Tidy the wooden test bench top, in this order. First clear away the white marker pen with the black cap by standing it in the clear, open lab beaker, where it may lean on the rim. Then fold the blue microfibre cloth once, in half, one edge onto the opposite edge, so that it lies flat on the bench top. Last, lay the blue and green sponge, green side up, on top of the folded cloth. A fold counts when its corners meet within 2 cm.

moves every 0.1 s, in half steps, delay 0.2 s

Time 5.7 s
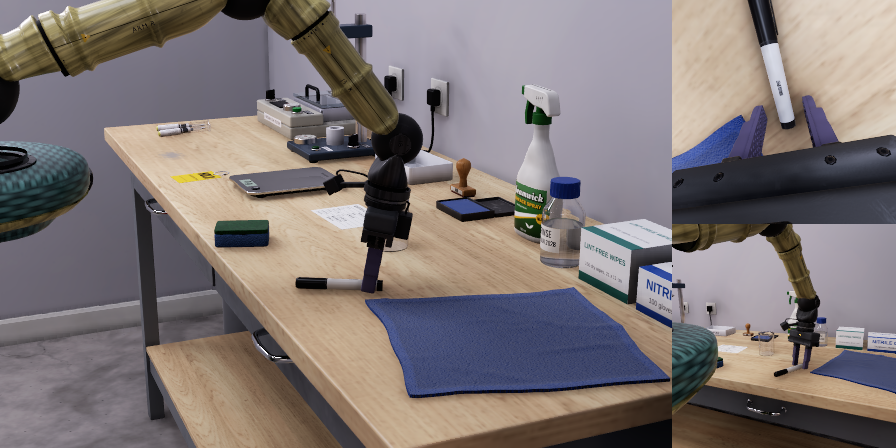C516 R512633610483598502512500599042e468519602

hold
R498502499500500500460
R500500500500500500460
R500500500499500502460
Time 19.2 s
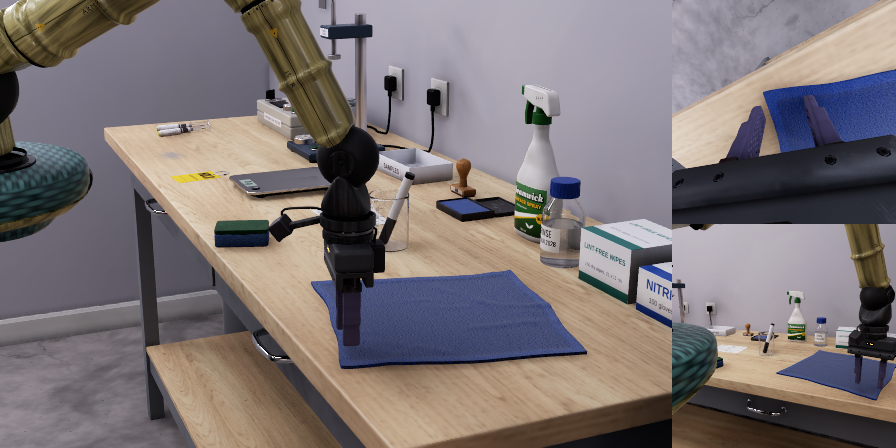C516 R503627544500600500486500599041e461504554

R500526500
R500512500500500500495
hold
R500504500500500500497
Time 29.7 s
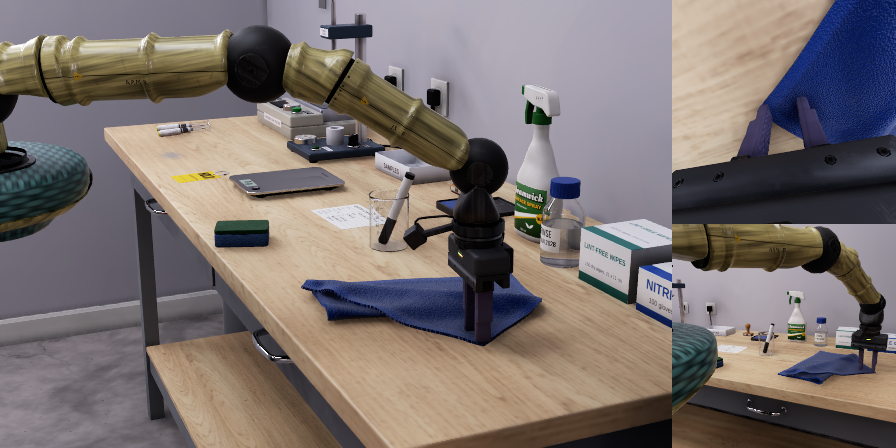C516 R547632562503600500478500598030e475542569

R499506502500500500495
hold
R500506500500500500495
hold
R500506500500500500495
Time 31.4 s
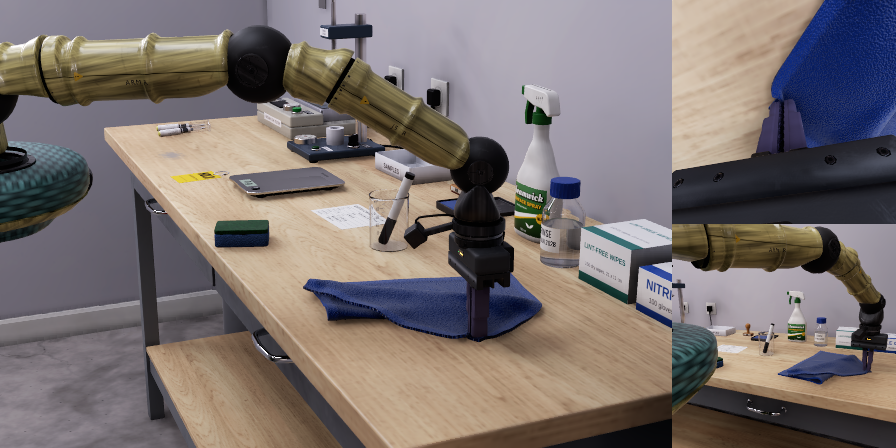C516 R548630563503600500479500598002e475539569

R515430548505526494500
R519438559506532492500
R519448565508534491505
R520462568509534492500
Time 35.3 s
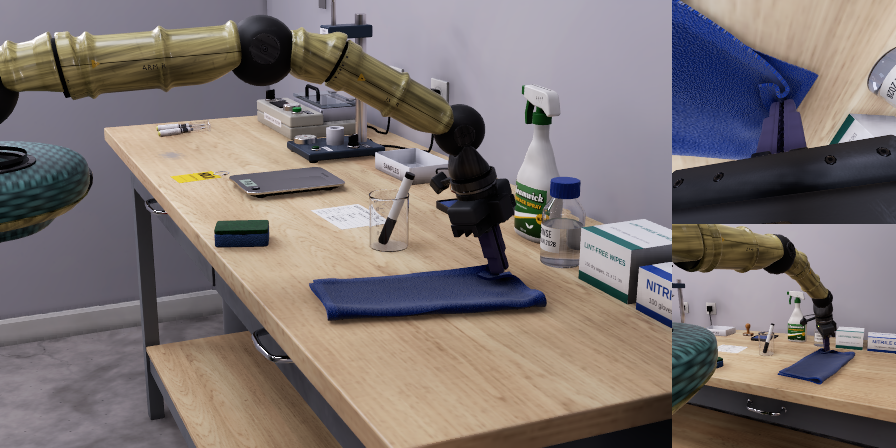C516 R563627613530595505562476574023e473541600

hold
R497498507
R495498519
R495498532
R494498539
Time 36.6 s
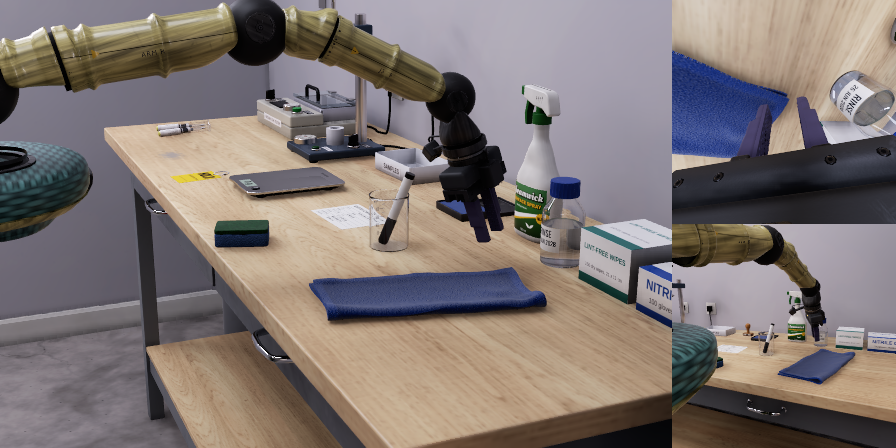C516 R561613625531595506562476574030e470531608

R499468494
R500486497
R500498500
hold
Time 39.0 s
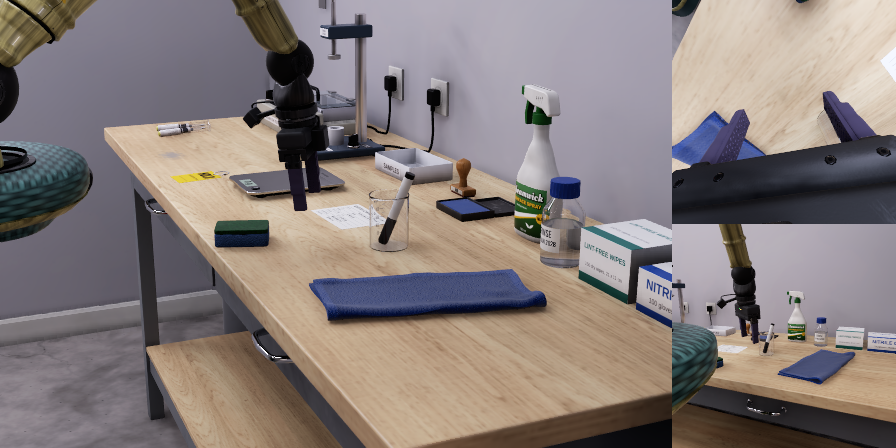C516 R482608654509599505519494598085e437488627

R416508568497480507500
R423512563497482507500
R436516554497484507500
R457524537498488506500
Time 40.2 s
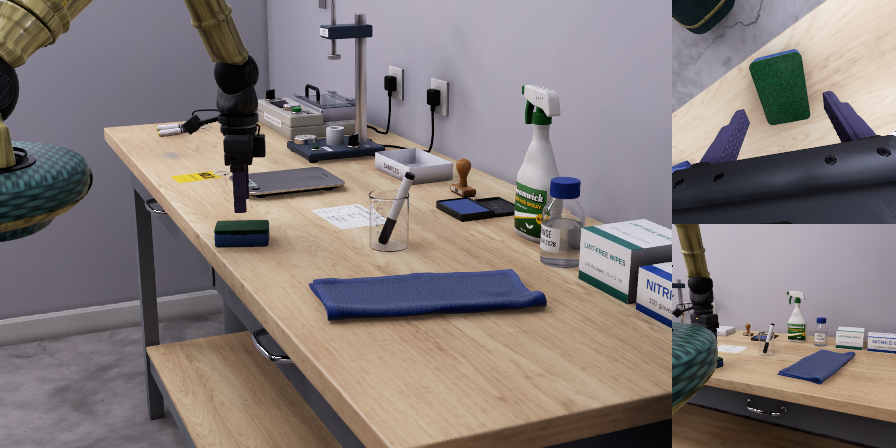C516 R457617675500600500497500600085e429494643

R498562499
R500552500
R500534500
R498514499
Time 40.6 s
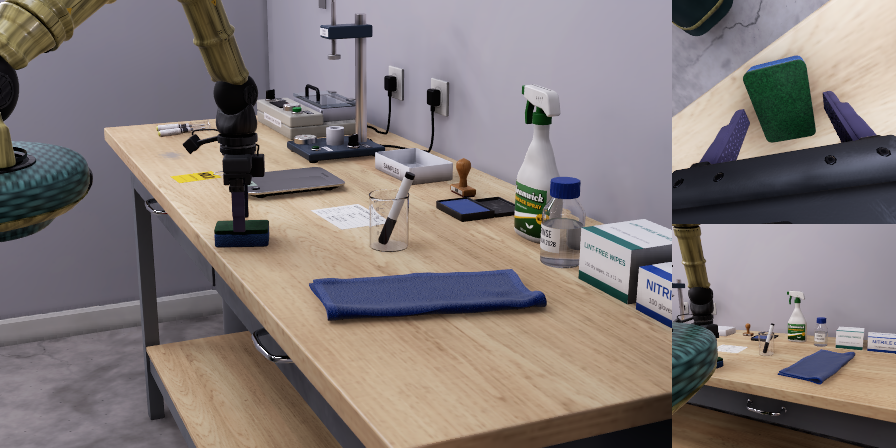C516 R456629674500600500497500600085e432503647

R498504499
hold
hold
R500500500500500500462
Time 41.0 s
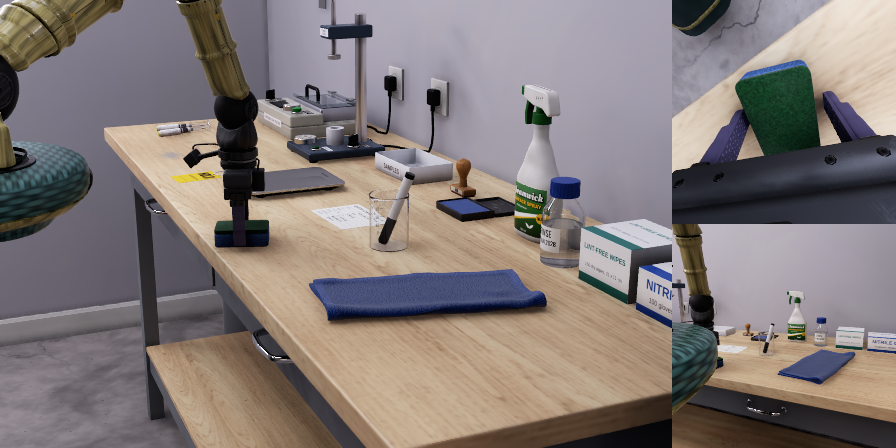C516 R456632675500600500497500600085e432504648

hold
hold
hold
hold
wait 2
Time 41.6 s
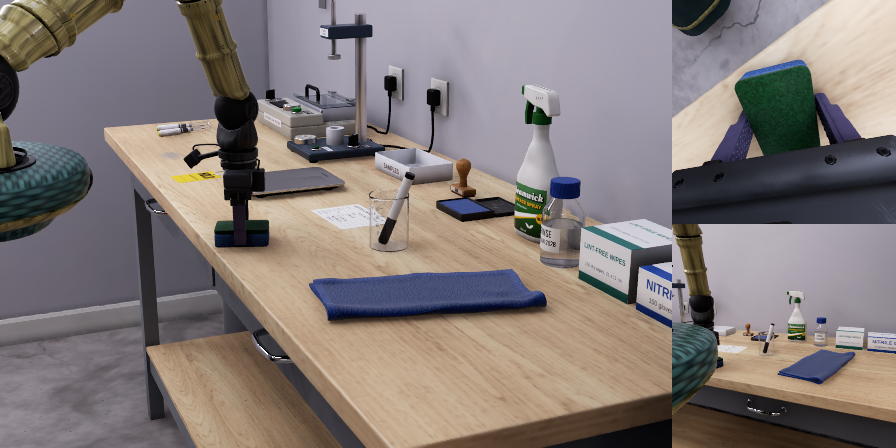C516 R456632675500600500497500600050e433504648

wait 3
R500488500
R500470500
R504450495
R510438490
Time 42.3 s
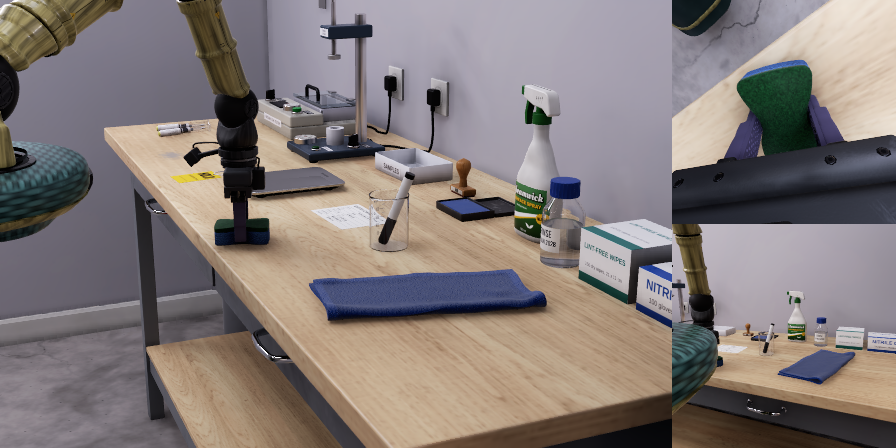C516 R456629675500600500497500600049e432502647

R529444474500498500500
R552462449
R568478432500498503500
R575486427
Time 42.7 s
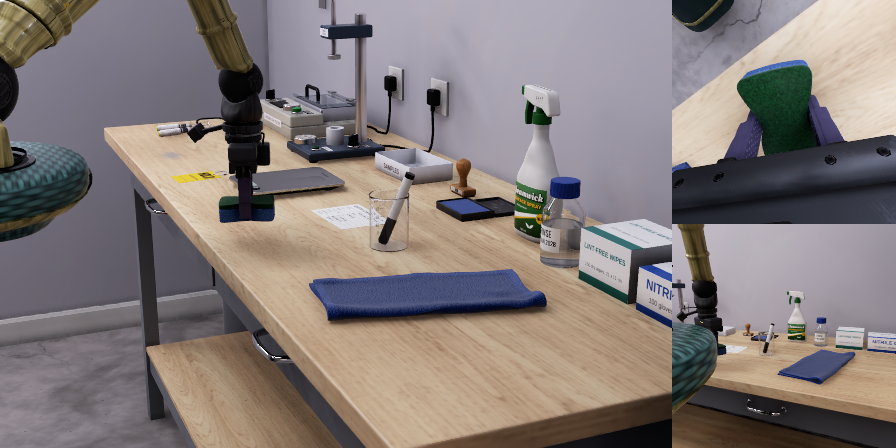C516 R462618669501600500496500600049e433494639

R574492428500498500500
R574494428
R574494428500498500500
R574494428500496500500
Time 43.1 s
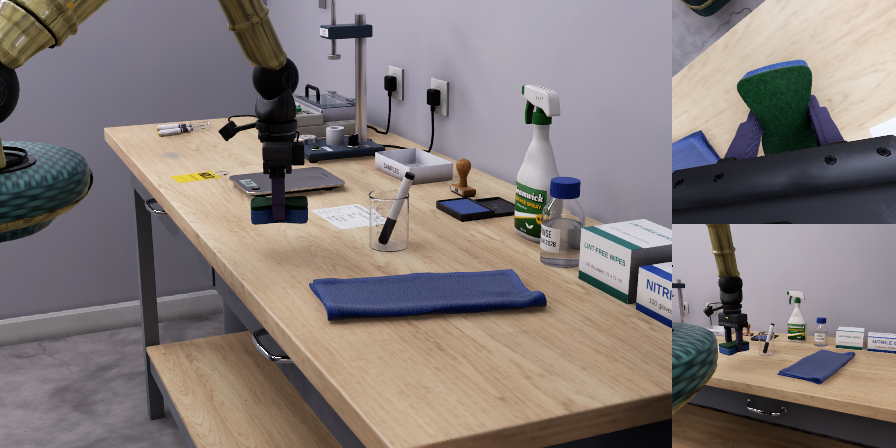C516 R478616653500600500495500600049e443493627

R572496427
R572496430
R574496428500498500500
R574496428
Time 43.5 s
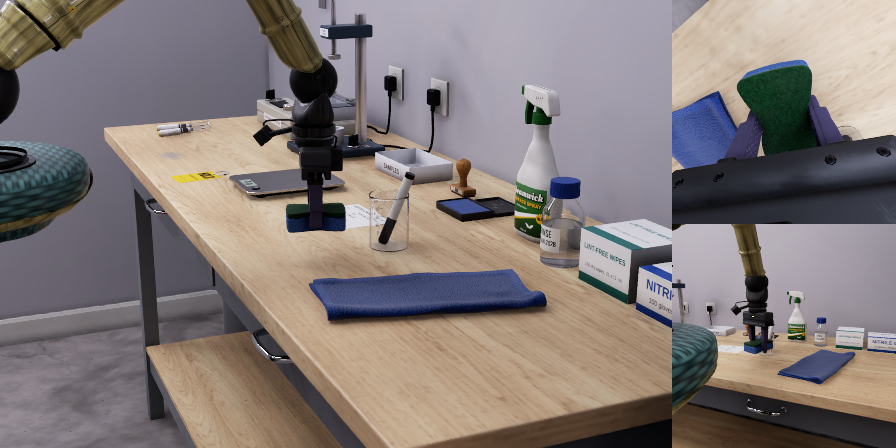C516 R494615638500600500493500600049e452496615

R574498428500498500500
R574498428
R574502428500498500500
R574502428500496497500
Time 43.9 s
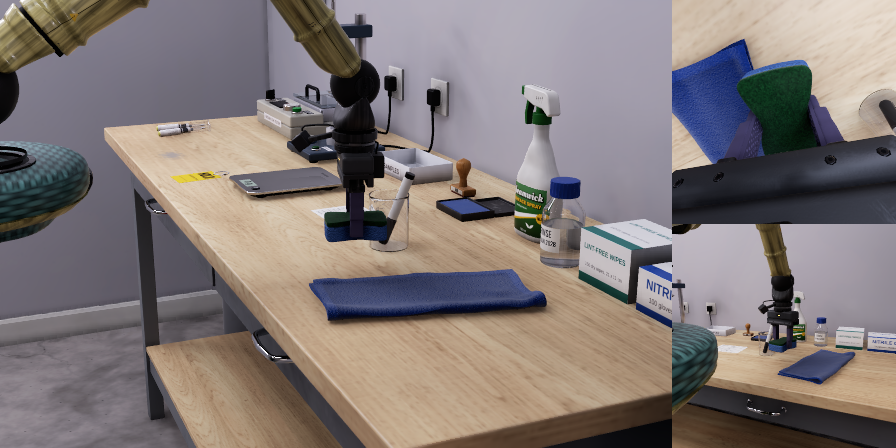C516 R510614622500600500492500600049e459501603

R572506430
R572512430500498500500
R559526443500498500500
R536544462
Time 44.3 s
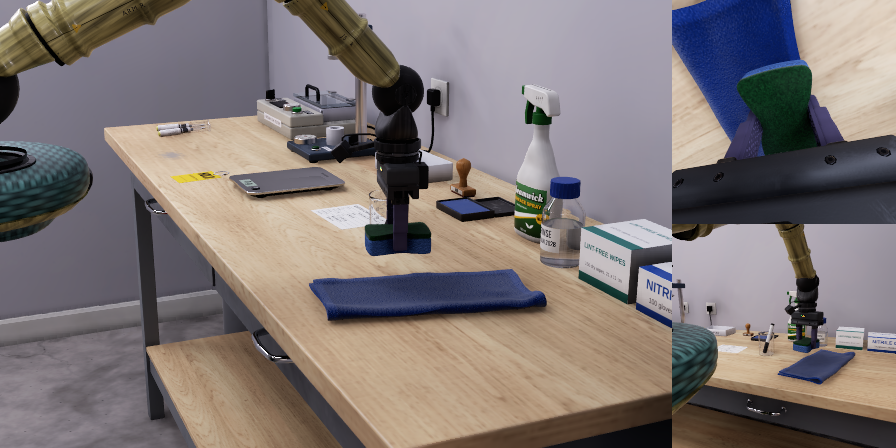C516 R526616607500600500490500599049e466510593

R515552484
R504548495
R501536498
R500524500
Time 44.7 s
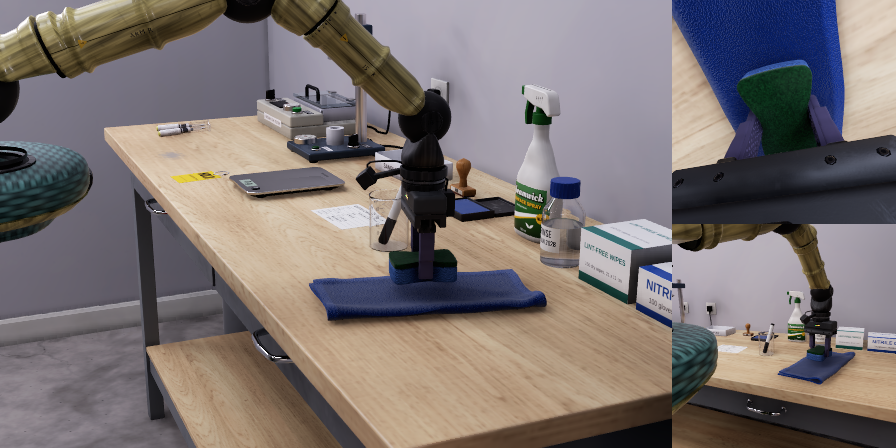C516 R531626602500600500489500599049e471520590

R499512502
R499504502
R500500500500498500500
hold
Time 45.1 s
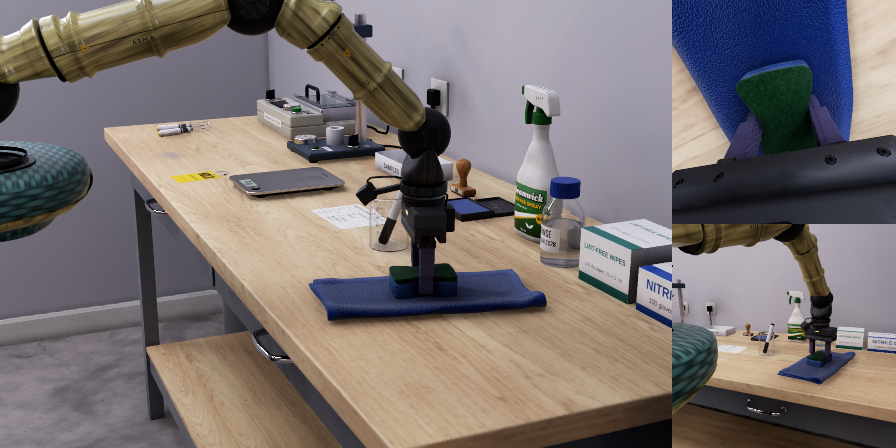C516 R532629602500600500489500599049e471522591

hold
R500500500500500500527
hold
hold
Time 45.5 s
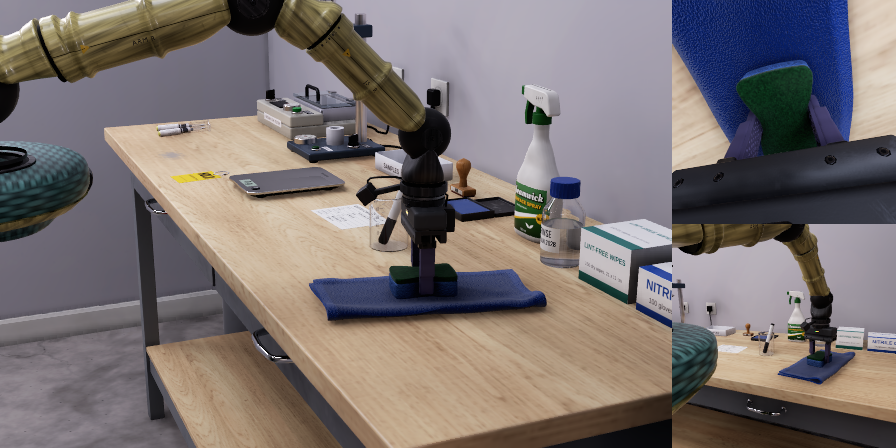C516 R532629602500600500488500599064e471522591

hold
R500490500
R500472500
R500452500
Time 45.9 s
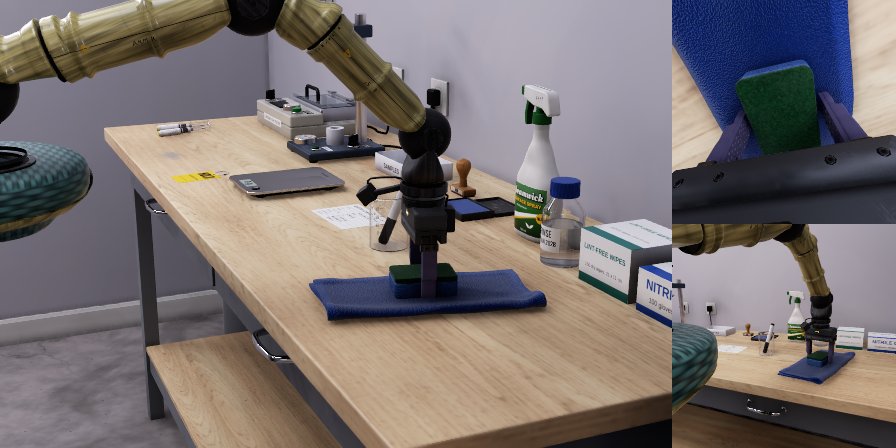C516 R532629602500600500488500599076e471522591

R497436500
R494422498
R487414497
R481416498
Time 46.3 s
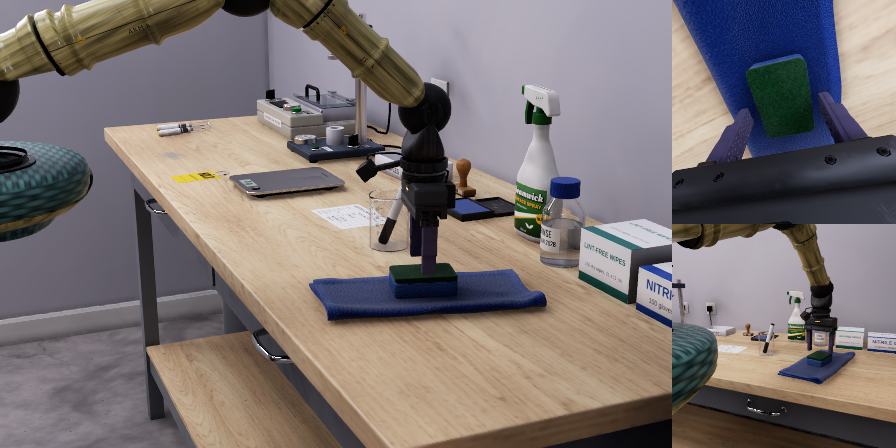C516 R531616602500600500488500599076e468513590

R477426497e472442487
R478442498
R484458497
R490474500
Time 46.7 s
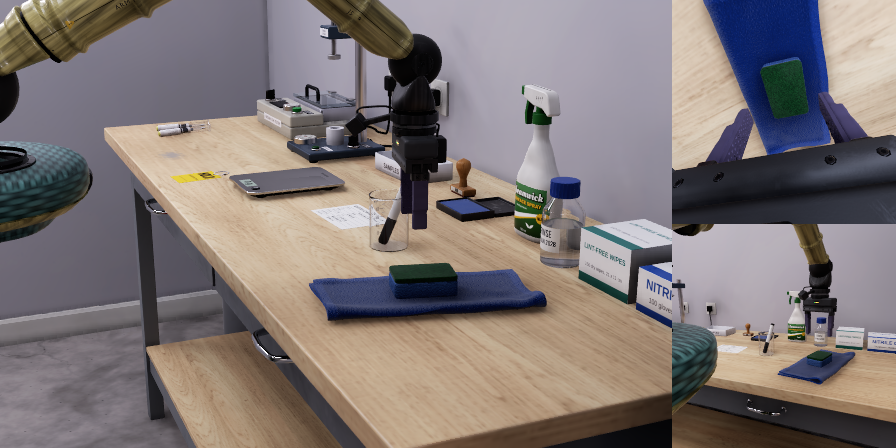C516 R527600601501600500488500599076e462500588

R494488501
hold
hold
hold
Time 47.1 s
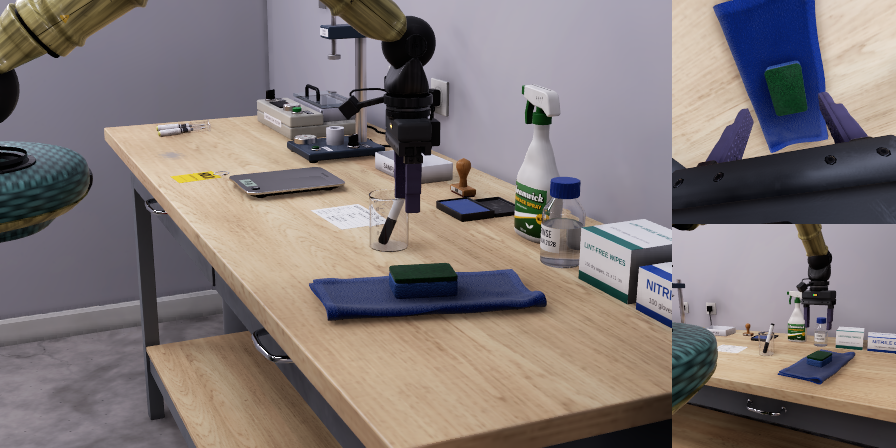C516 R525597601500600500488500599076e460497588

hold
hold
hold
hold
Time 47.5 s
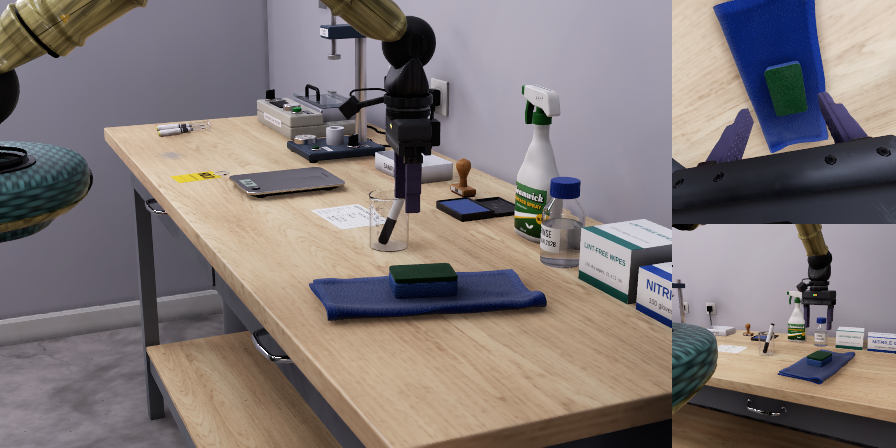C516 R525597601500600500488500599076e460497588

hold
hold
hold
hold
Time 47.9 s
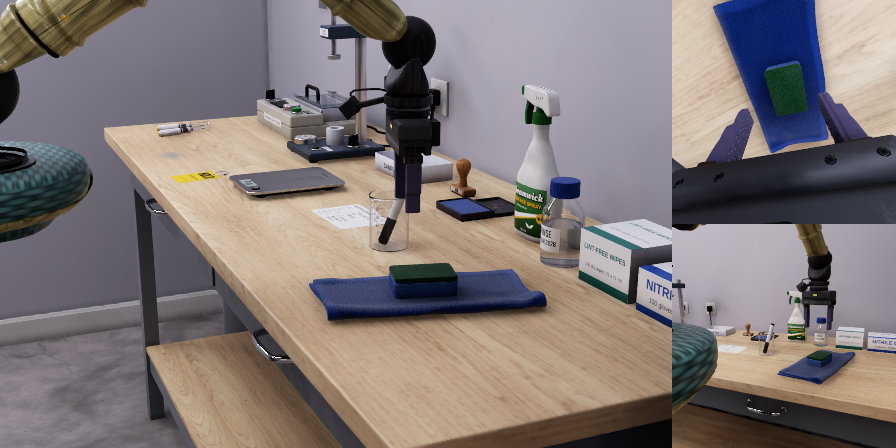C516 R525597601500600500488500599076e460497588

done
